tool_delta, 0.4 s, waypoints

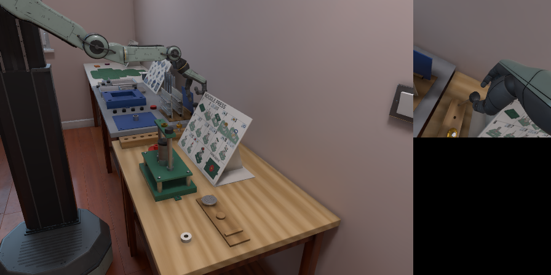R -42 428 1471, 0 100 0, 97 0 23, 27, tips 20 25 149, 20 88 150, 8 53 90, -13 48 80. Base. Camera 1397, 1 40 91, 100 -3 0

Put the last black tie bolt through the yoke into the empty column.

R499498527500501501501t500500500i500500500m500500500r500500500 B500500500
